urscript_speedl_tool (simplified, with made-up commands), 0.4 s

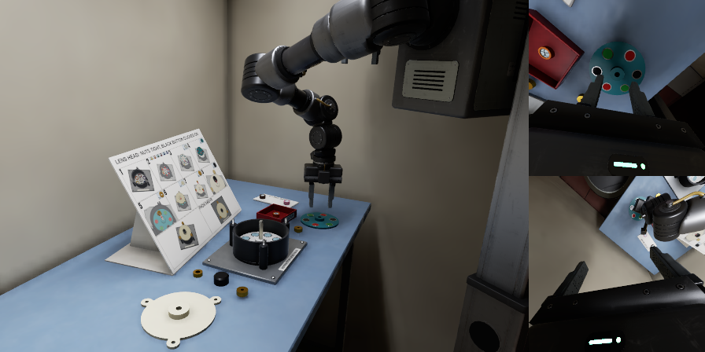R 290 -9 1198, 0 100 0, -88 0 -48, 110. L 184 418 1096, 0 100 0, 100 0 -5, 47. Base. Camera 479, 1 29 96, 100 -2 0

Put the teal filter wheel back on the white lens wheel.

right: speedl(in_tool([0.000, 0.000, 0.000, 0.00, 0.00, 0.00]), a=5)
right: rq_move(0)
left: speedl(in_tool([0.001, 0.001, 0.002, 0.00, 0.00, 0.00]), a=5)
left: rq_move(147)
set_base([0.000, 0.000, 0.000])
